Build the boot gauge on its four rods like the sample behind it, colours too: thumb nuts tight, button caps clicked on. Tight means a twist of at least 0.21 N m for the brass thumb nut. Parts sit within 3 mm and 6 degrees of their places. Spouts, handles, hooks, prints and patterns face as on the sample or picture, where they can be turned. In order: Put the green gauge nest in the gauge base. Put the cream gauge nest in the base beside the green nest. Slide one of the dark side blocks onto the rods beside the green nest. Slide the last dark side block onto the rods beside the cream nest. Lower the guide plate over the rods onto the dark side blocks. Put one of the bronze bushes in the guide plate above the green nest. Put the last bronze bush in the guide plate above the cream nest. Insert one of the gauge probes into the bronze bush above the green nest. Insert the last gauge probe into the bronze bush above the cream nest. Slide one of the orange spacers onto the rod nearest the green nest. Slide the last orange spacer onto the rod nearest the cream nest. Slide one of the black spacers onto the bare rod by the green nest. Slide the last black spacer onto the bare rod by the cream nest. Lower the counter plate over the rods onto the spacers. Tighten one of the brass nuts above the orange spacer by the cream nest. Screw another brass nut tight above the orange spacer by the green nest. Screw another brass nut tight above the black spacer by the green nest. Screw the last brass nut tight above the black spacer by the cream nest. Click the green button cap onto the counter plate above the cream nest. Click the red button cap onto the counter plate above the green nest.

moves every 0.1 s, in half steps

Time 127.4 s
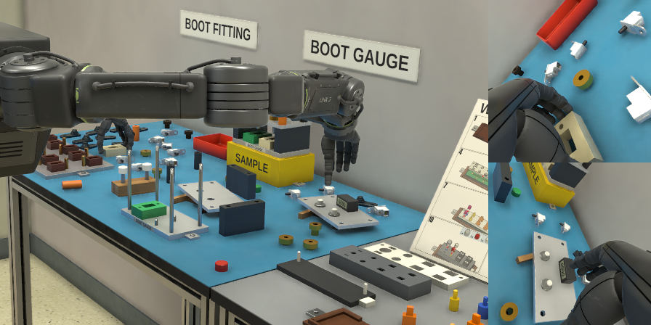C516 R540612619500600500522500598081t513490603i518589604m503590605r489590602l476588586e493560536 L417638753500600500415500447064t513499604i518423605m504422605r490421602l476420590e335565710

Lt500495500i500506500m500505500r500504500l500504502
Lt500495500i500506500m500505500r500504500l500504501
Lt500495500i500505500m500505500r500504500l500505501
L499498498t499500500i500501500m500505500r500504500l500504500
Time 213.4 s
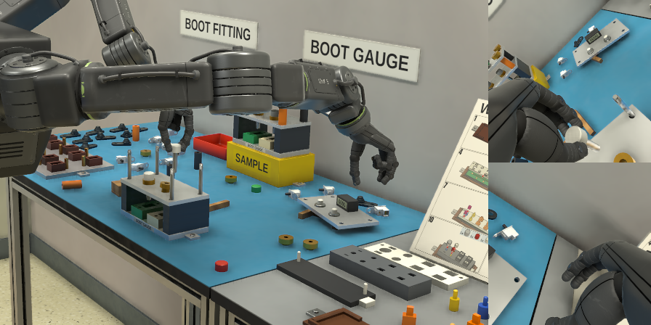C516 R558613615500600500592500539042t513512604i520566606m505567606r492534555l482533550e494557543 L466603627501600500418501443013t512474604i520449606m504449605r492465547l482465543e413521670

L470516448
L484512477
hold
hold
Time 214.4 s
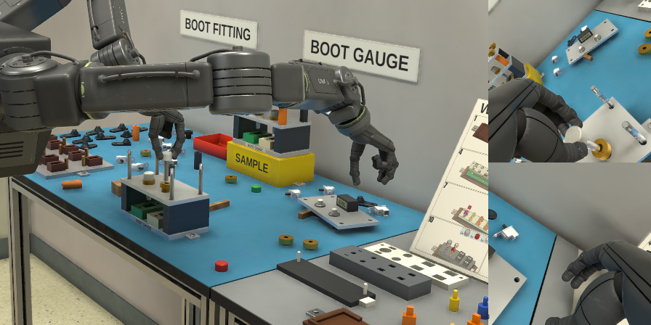C516 R558613615500600500592500539042t513512604i520566606m505567606r492534555l482533550e494557544 L462605620502600499418501443013t512474604i520449606m504449605r491465547l482465543e416520665

hold
L498504501
L497506499
L497506499
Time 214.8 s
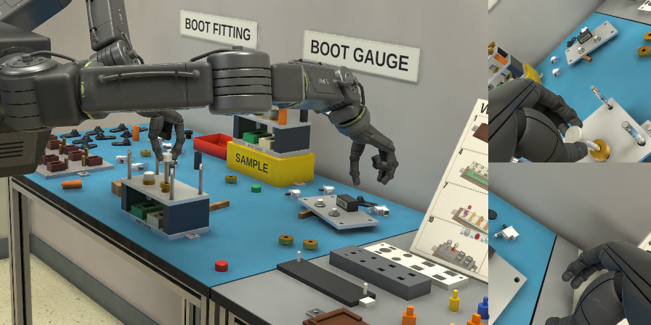C516 R558613615500600500592500539042t513512604i520566606m505567606r492534555l482533550e494557544 L462606620503600497418501443013t512474604i520449606m504449605r491465547l482465543e416521666

L496506500
L497506502
L497506502
hold
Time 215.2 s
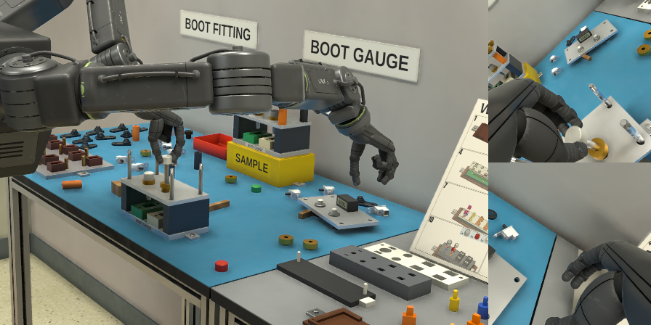C516 R558613615500600500592500539042t513512604i520566606m505567606r492534555l482533550e494557544 L462607620503600497418501443013t512474604i520449606m504449605r491465547l482465543e416521666

hold
L497500499
hold
hold
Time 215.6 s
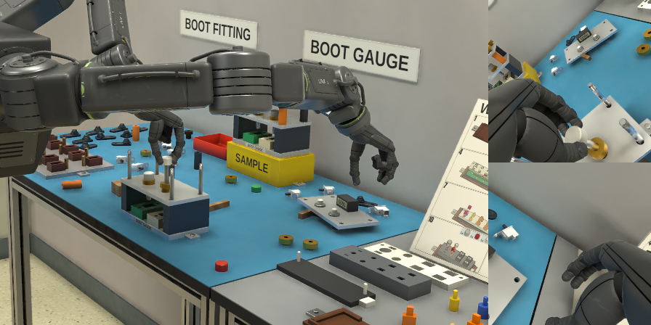C516 R558613615500600500592500539042t513512604i520566606m505567606r492534555l482533550e494557544 L462607620503600497418501443013t512474604i520449606m504449605r491465547l482465543e416522666

L497510499t502475490i498515494m501510496r500499500
L496522500t503475489
L496536500m500511495e521534504
L497546502i497515494e527550510
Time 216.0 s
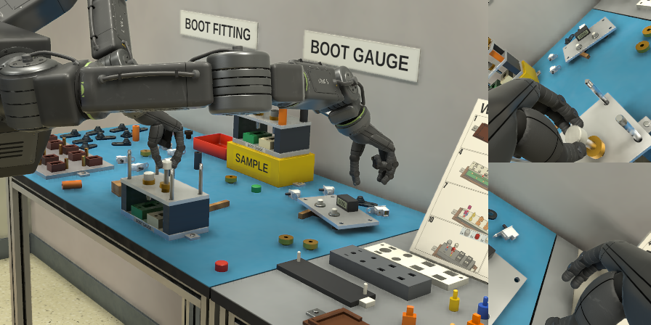C516 R558613615500600500592500539042t513512604i520566606m505567606r492534555l482533550e494557544 L462610620503600497418501443012t511474604i521449606m506448605r491464547l482465543e418524666

L498546501e527556514
L498538501e523552515
L497528499e516542516
L498518501501500497500e513536513
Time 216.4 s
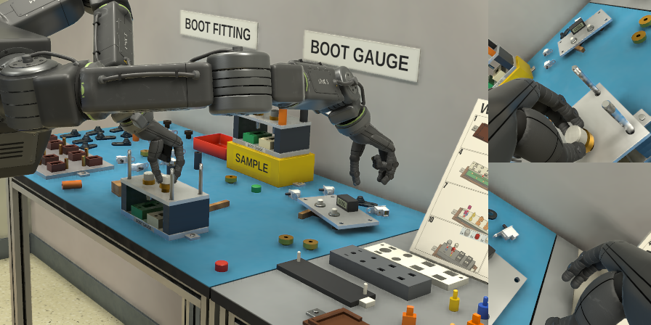C516 R558613615500600500592500539042t513512604i520566606m505567606r492534555l482533550e494557544 L462617620503600497418501443012t511474604i521450606m505448605r491464547l482465543e422532668

L498514501e510528508
L497516499
L497514499t506476490
L498514501
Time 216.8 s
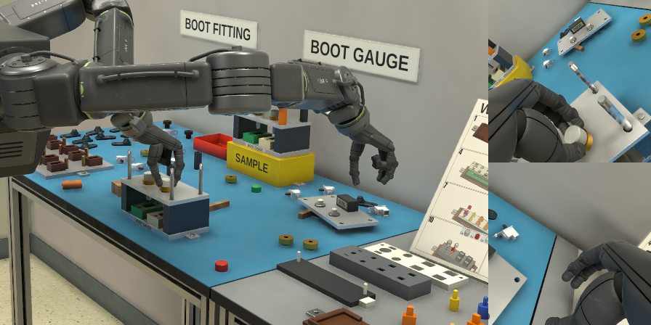C516 R558613615500600500592500539042t513512604i520566606m505567606r492534555l482533550e494557544 L462619620504600498418502443012t511474604i521450606m505448605r491464547l482465543e423535669

L498512501
L498512501
hold
hold
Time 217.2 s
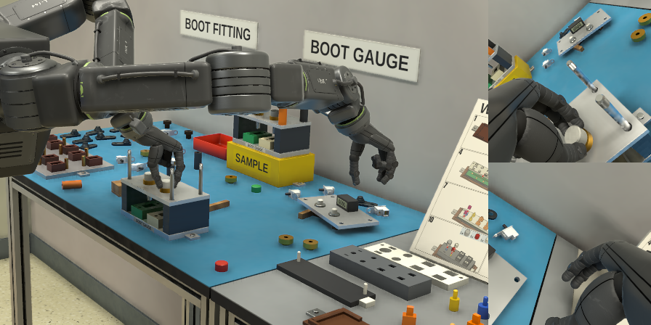C516 R558613615500600500592500539042t513512604i520566606m505567606r492534555l482533550e494557544 L462619620504600498418502443012t511475604i521450605m505449604r491464547l482465543e423535669

Lt506474490i496515494
Lt505480493i497511495m500508497
L496506500t502493498i499504498m500503499
L496502500t500501500i501500500m500499500
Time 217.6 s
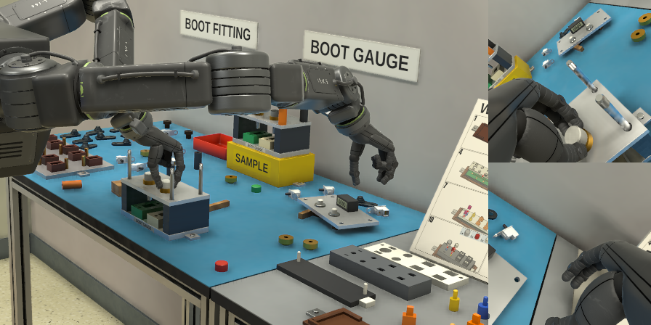C516 R558613615500600500592500539042t513512604i520566606m505567606r492534555l482533550e494557544 L462619620504600498418502443013t511475604i521450605m505449604r491464547l482465543e423536669

L496500500i500499501
Lt500501500i500498500m500497501
Lt500501500i500497500
Lt500505499i500493499m500492501r500501501l500500501
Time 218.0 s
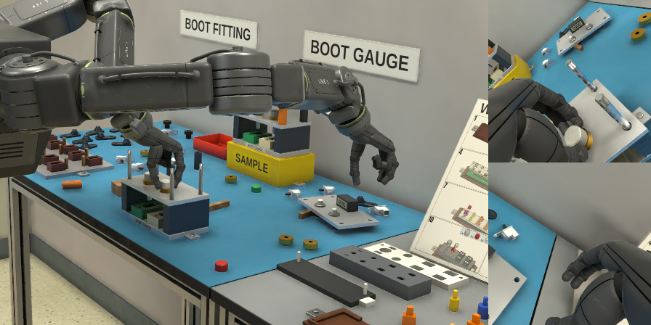C516 R558613615500600500592500539042t513512604i520566606m505567606r492534555l482533550e494557544 L462619620504600498418502443017t511478604i521448606m505448603r491464547l482465543e423536669

L498500501t501507500i499490500m500488502r500501504l500501503
L498496501t501505501i499492500m500487502r500501503l500501502
L498480501t501502501i499496500m500496501r500501505l501501504e491474493
L498456504m500501500r500501504e477444488
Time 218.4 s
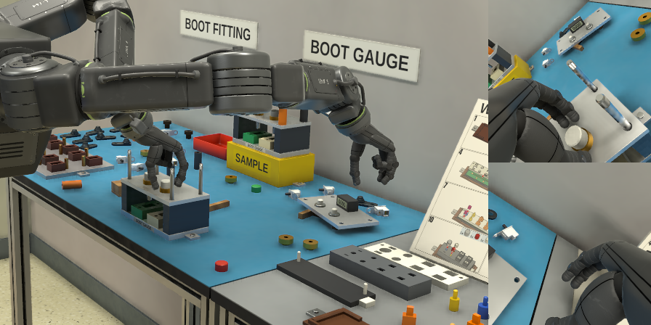C516 R558613615500600500592500539042t513512604i520566606m505567606r492534555l482533550e494557544 L462619620504600498418502443034t512484605i520438605m505436605r491466551l482466546e423535669

L497426518499504503500r500501504l501501503e452420501
L495406538499512503500r500500502l500501502e427420534
L493410574496530509500e400444587
L488430607495550515500r500500501l500500501e380480627
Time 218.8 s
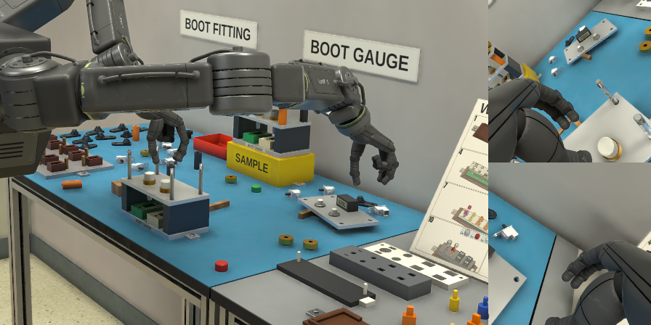C516 R558613615500600500592500539042t513512604i520566606m505567606r492534555l482533550e494557544 L462606625502600497415500448032t512483605i520438605m505438605r492466555l482468549e412522673

L484462626491566519500e369516644
L477486630487576522500e368542638
L470506622483580522500e375564622
L463520615479580519500e389580603
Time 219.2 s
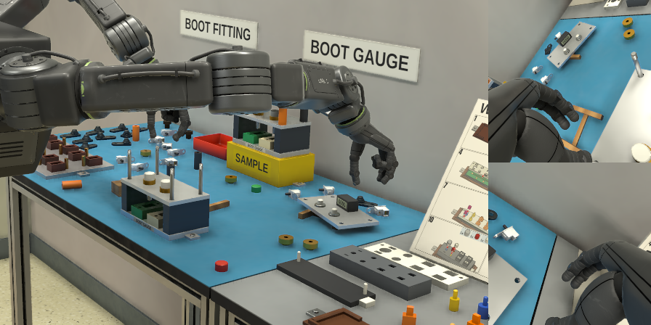C516 R558613615500600500592500539042t513512604i520566606m505567606r492534555l482533550e494557544 L459601644489599493403488480032t512483605i520438605m505438605r492466555l482467550e391527696

L452530605476580519500
L444536598474580515500
L433542591471580515500
L423548582467580515500
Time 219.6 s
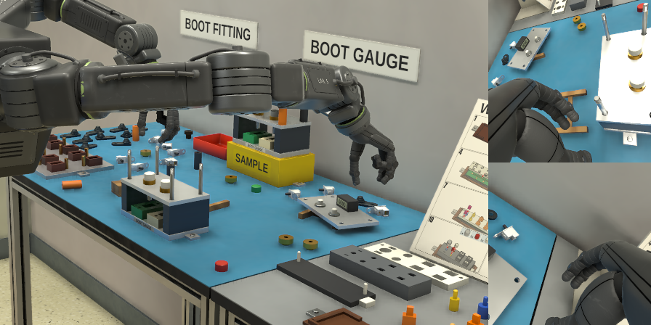C516 R558613615500600500592500539042t513512604i520566606m505567606r492534555l482533550e494557543 L450607663472595487408477532032t512483605i520438605m505438605r492466555l482467550e376543709

L413552572464578514500e453586527
L405556563460578514500e466572518
L395560555459576513500e472562512
L388566550456572512500e477564509
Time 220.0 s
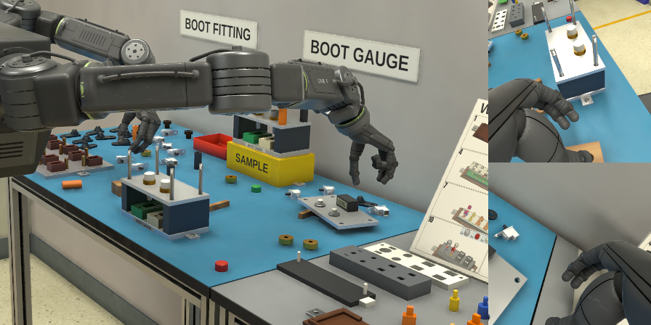C516 R558613615500600500592500539042t513512604i520566606m505567606r492534555l482533550e494557543 L434616674458589482433482572032t512483605i520438605m505438605r492466555l482467550e368556713

L384568540459564510500e478556506
L389568533464554510500e488542503
L411560522475538508500e496524500
L436548514484524505500
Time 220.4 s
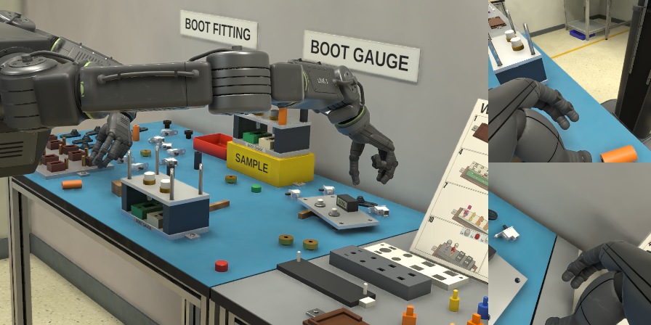C516 R558613615500600500592500539042t513512604i520566606m505567606r492534555l482533550e494557543 L416627681447582478459498591032t512483605i520438605m505438605r492466555l482467550e363564714

L465530507
L482514501498506501500
hold
hold
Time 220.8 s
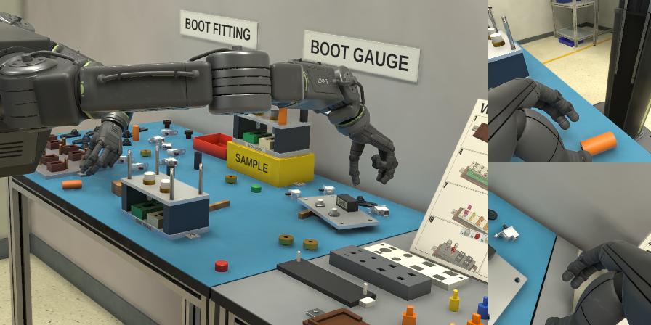C516 R558613615500600500592500539042t513512604i520566606m505567606r492534555l482533550e494557543 L412631682446581478464501593032t512483605i520438605m505438605r492466555l482467550e363565714

hold
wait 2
L501498497
hold
hold
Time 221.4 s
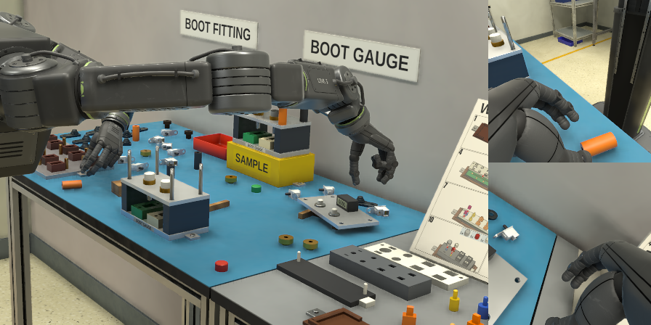C516 R558613615500600500592500539042t513512604i520566606m505567606r492534555l482533550e494557543 L412631681445581479464500593032t512483605i520438605m505438605r492466555l482467550e363565714

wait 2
Li500499500m500501500
Lt501506501i499492502m500507497
Lt500516501i496482501m499518483
Lt500523499i494478499m500523467
Lt500521498i495482497m501516463
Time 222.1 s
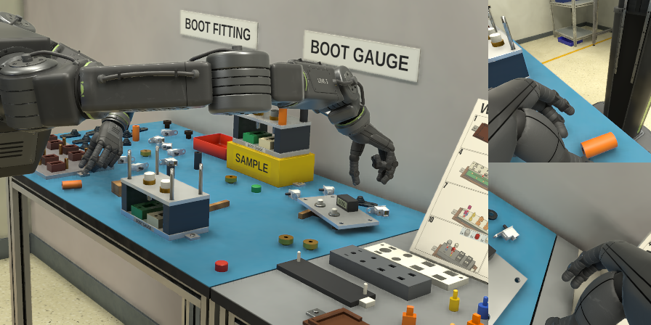C516 R558613615500600500592500539042t513512604i520566606m505567606r492534555l482533550e494557543 L412631681445581479464500593045t512497606i516421607m504457587r492466555l482467550e363565714

Li496490497m501507476
Lm500502492
Lm500500497
hold
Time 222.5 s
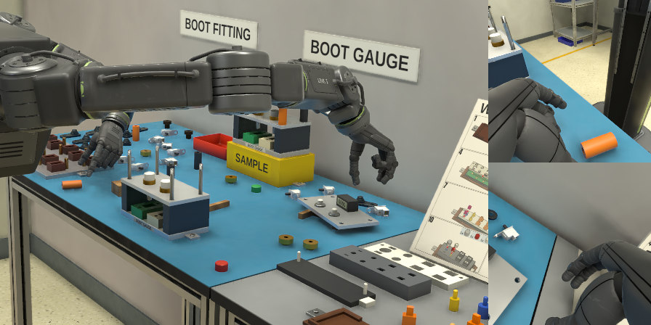C516 R558613615500600500592500539042t513512604i520566606m505567606r492534555l482533550e494557543 L412631681445581479464500593060t513510603i513411604m505463563r492466555l482467550e363565714

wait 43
Lt500494501i500507501
Lt500488501i500513501
Lt500485501i500516501
Lt500487500i500514500
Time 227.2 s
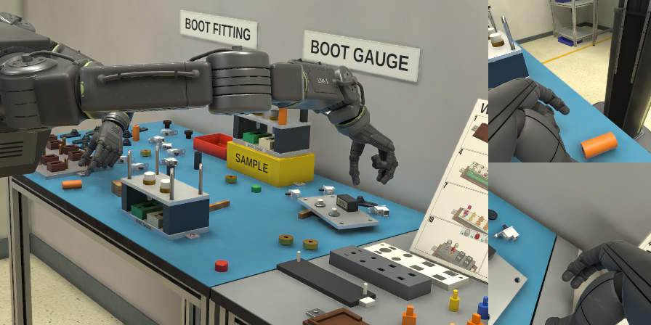C516 R558613615500600500592500539042t513512604i520566606m505567606r492534555l482533550e494557543 L412631681445581479464500593043t513499605i513424605m505463563r492466555l482467550e363565714

Lt500488500i500513501
Lt500494500i500506500
Lt500495500i500505500
Lt500497500
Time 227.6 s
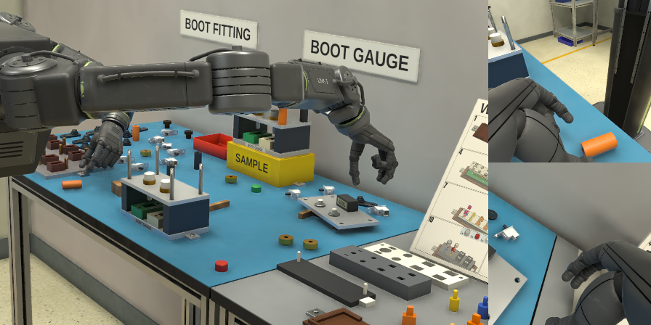C516 R558613615500600500592500539042t513512604i520566606m505567606r492534555l482533550e494557543 L412631681445581479464500593027t513489605i513435605m505463563r492466555l482467550e363565714

Lt500497500
Lt500501500
Lt500495499i500506499m500500499r500500499
Lt500499500i500501500m500501500r500499500
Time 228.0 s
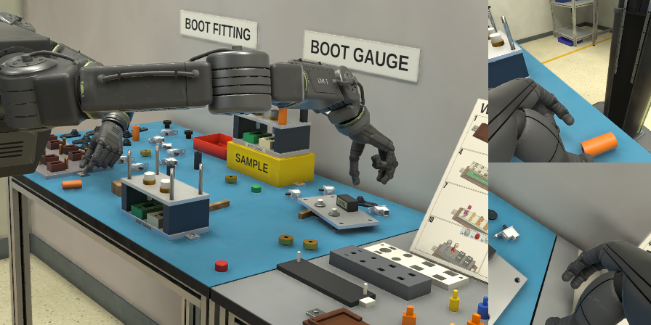C516 R558613615500600500592500539042t513512604i520566606m505567606r492534555l482533550e494557543 L412631681445581479464500593021t513485604i513439605m505463562r492466555l482467550e363565714

L499500498t500496500i500503500r500499500
L490514494t500500501i500497500r500500501
L480530489i500498500m500499500
L471540487t500501500m500499500
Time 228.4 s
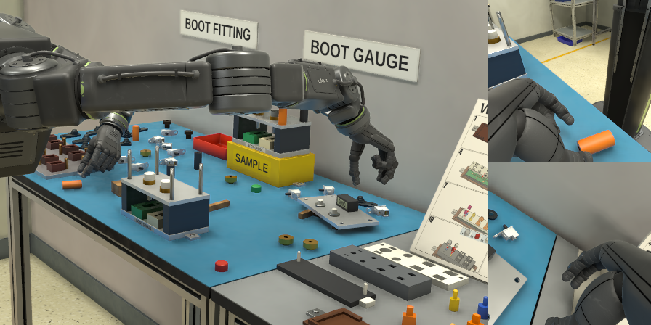C516 R558613615500600500592500539042t513512604i520566606m505567606r492534555l482533550e494557543 L411633681445581479464500593021t513485605i513438605m505464563r492466556l482467550e363566714

L471540487t500497499i500501500
L476532491t500494499i500504500
L482524492t500495500
Lt500496500i500504500
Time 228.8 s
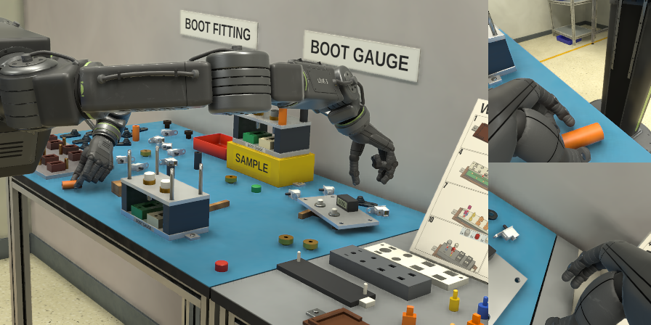C516 R558613615500600500592500539042t513512604i520566606m505567606r492534555l482533550e494557543 L407639679445581479464500593016t513480604i513440605m505463562r492466556l482467550e361568714

Lt500497500i500504500
Lt500496500i500504500
Li500504500
Lt500497500i500504500
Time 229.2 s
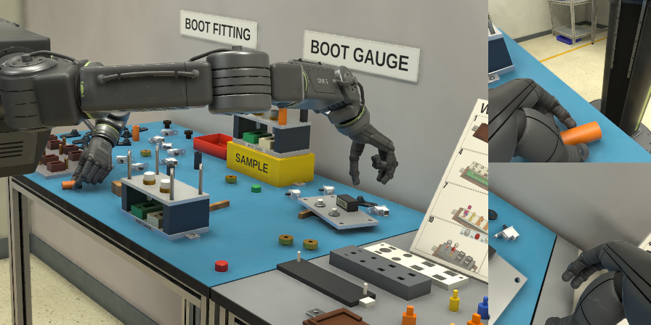C516 R558613615500600500592500539042t513512604i520566606m505567606r492534555l482533550e494557544 L406640679445581479464500593009t513476604i513445605m505463562r492466556l482467550e360569714

Lt500496500i500504500
Li500504500
Lt500498499i500502499
Lt500493498i501507498m500500498r500500498l500500499
Lt501488496i502512496m500500497l501500498
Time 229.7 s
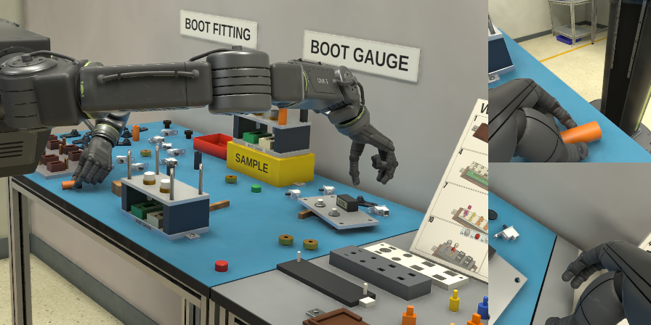C516 R558613615500600500592500539042t513512604i520566606m505567606r492534555l482533550e494557544 L406640679445581479464500593007t513475604i513447605m505463562r492466556l482467550e360569714

L499496498t501486496i502513496r500500497
L499492498t501486495i502513495m500500497l501499498
L499482498r500500498l501500498
L497474499m500500497r500500498l500500498e498486501
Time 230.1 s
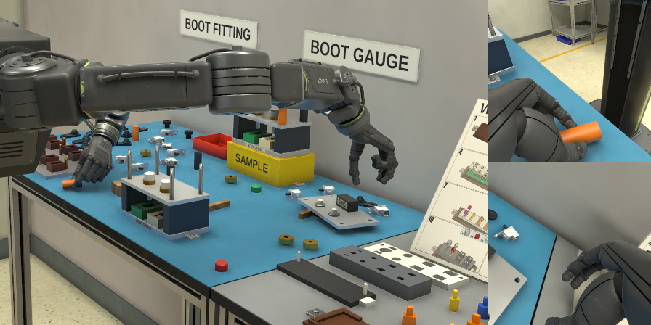C516 R558613615500600500592500539042t513512604i520566606m505567606r492534555l482533550e494557544 L406639679445581479464500593005t513473604i513448605m505463558r492466553l483467547e360568714

L497476499i502513496r500500498l500500498
hold
Lm500500498r500500498l500500498
hold
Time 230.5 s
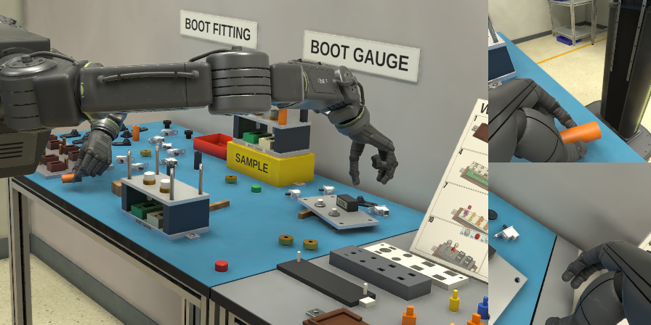C516 R558613615500600500592500539042t513512604i520566606m505567606r492534555l482533550e494557543 L406636679445581479464500593005t513473604i513447605m505463556r492466550l482467545e359566714

hold
L501488495t502487496m500500498r500499498l500499499
L506474490499502498500
L516456479492506486500
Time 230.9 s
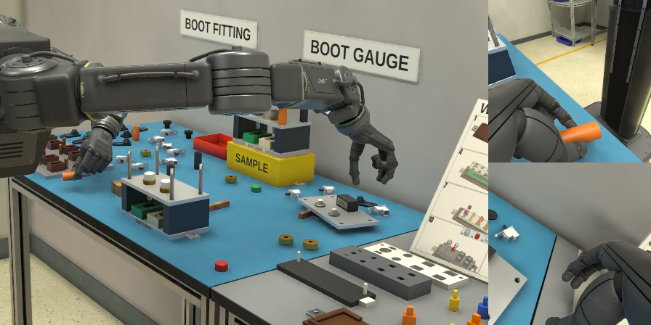C516 R558613615500600500592500539042t513512604i520566606m505567606r492534555l482533550e494557543 L407633678446581479465501593005t513473604i513447605m506463554r492466548l482466544e359566714

L526440469484512472500
L535430456475520454500
L541424448471526443500t501487496i502514495m500499499r500499499l500499499
L544426444469530435500e502492499
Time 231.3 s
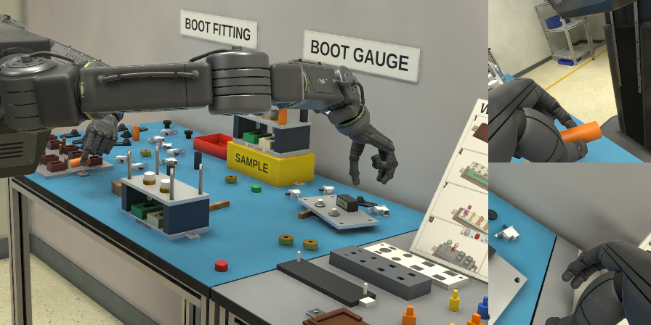C516 R558613615500600500592500539042t513512604i520566606m505567606r492534555l482533550e494557543 L413623671465590473478521595006t513473604i513448605m506462553r492465548l482465543e357565714

L544430444468532430500
L542434445472532428500
L542438445475532426500
L540442446480532426500
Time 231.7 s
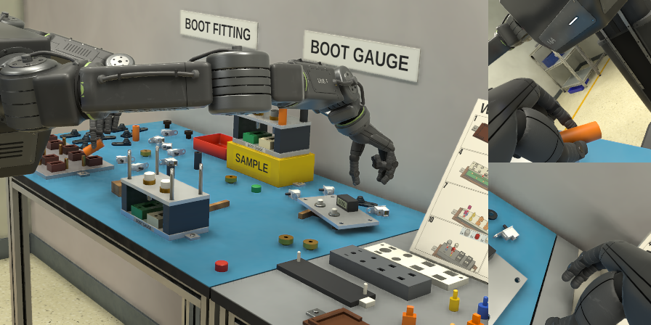C516 R558613615500600500592500539042t513512604i520566606m505567606r492534555l482533550e494557544 L421613663493593463505537593006t513474604i513448605m506462553r492465547l482465543e358564714

L540446446484532426500
L541448443486532425500
L542450445489530423500e522502501
L543454442494528422500e523500500
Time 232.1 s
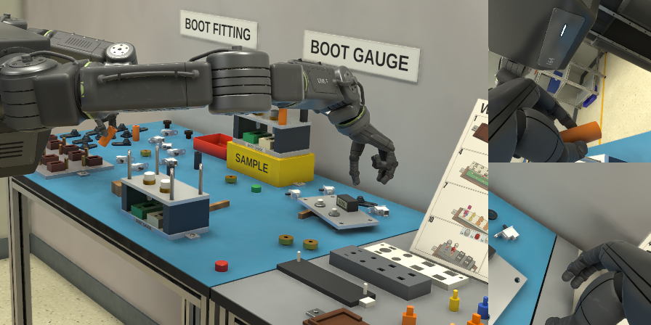C516 R558613615500600500592500539042t513512604i520566606m505567606r492534555l482533550e494557544 L430603652528584453542534584006t513474604i513448605m506462553r492465547l482465543e360565714

L543458442497526420500e525498499
L544468441501524423500
L545478443503522426500
L536500455503514445500
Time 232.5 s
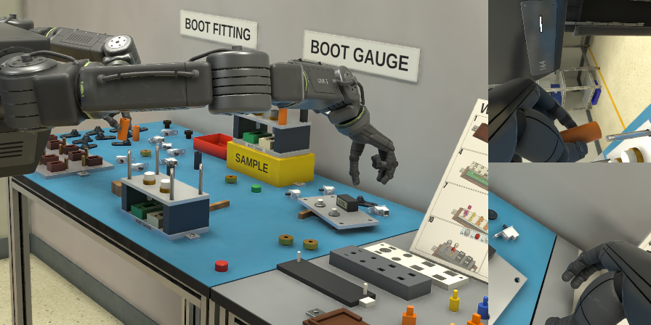C516 R558613615500600500592500539042t513512604i520566606m505567606r492534555l482533550e494557544 L439598643553566448563510577006t513474604i513448605m506462553r492465547l482465543e365565714

L523520468501508467500
L511524484
hold
hold
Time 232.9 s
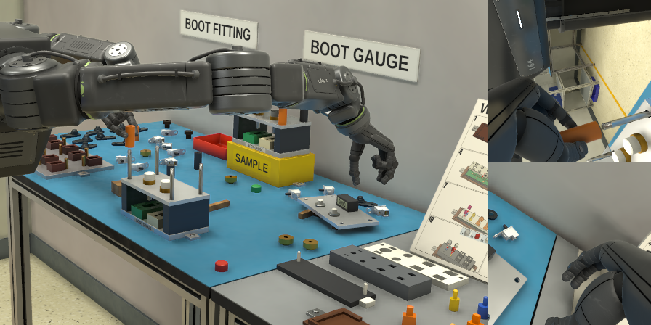C516 R558613615500600500592500539042t513512604i520566606m505567606r492534555l482533550e494557544 L442601640559561447565504576006t513474604i513448605m506462553r492465547l482465543e367568714

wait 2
L496502498
L496504498
L495508496
L496510498
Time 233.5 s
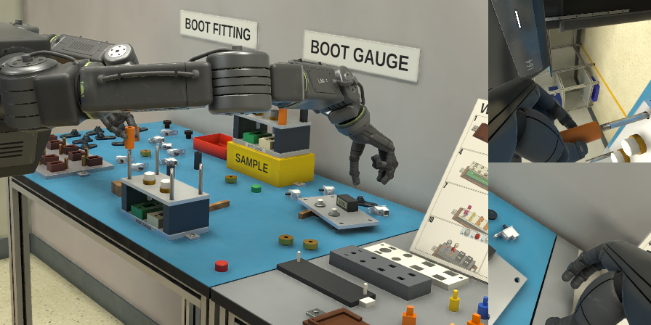C516 R558613615500600500592500539042t513512604i520566606m505567606r492534555l482533550e494557543 L441601640559561447565504576006t513474604i513448605m506462553r492465547l482465543e367569714

L498510497
L499512498
L499512498
L497512499
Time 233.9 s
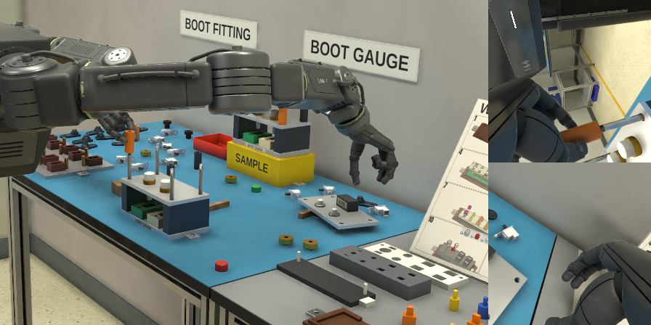C516 R558613615500600500592500539042t513512604i520566606m505567606r492534555l482533550e494557544 L441603639559561447565504576006t513474604i513448605m506462553r492465547l482465543e368570714

L497512499
L497512499
L497510499
Le506496499
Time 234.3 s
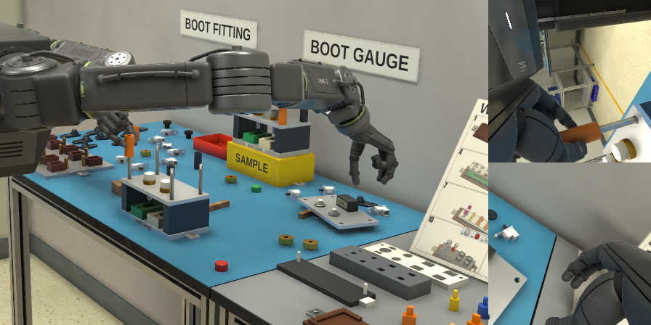C516 R558613615500600500592500539042t513512604i520566606m505567606r492534555l482533550e494557544 L441605639559561447565504576006t512473604i513448605m506462553r492465547l482465543e367571714

hold
hold
hold
hold
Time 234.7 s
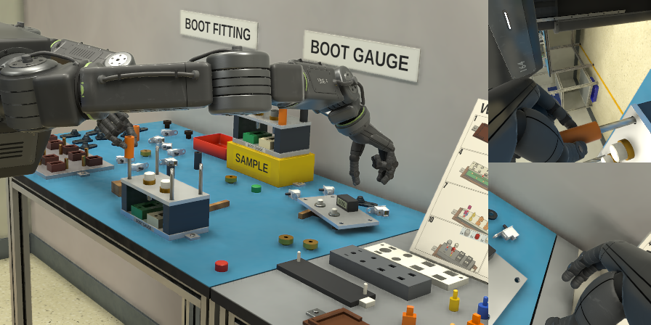C516 R558613615500600500592500539042t513512604i520566606m505567606r492534555l482533550e494557543 L441606639559561447565504576006t513474604i513448605m506462553r492465547l482465543e368570714

L499506498
L499516498
L497528499
L498538501
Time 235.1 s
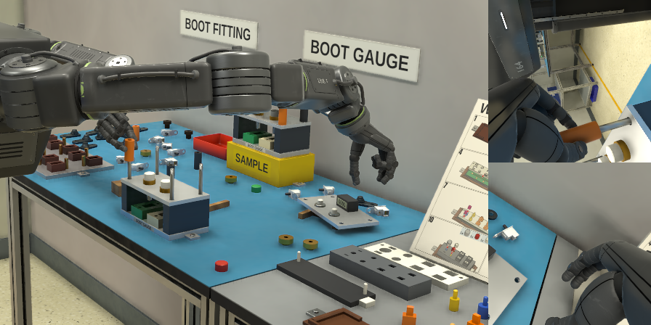C516 R558613615500600500592500539042t513512604i520566606m505567606r492534555l482533550e494557543 L441608639559561447565504576006t513474604i513448605m506462553r492465547l482465543e368571713

L498542501
L499540498
L497532499
L497524499t501490498i502510497r500499500
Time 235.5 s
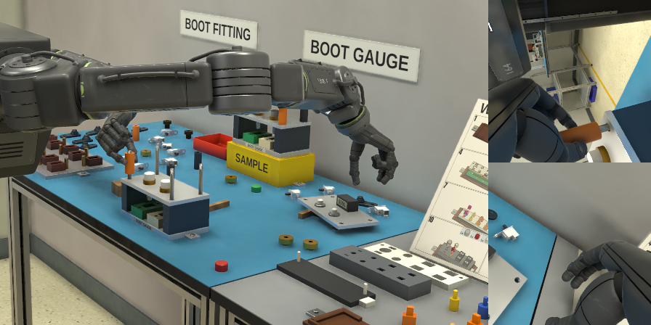C516 R558613615500600500592500539042t513512604i520566606m505567606r492534555l482533550e494557543 L441615639558561446565504576006t513474604i513448605m506462553r492465547l482465543e368574713

L497516499t500497499i500504499r500499500
L499512498t500501500i500499500r500501500
Li500499500r500501500
Lt500501500i500498500
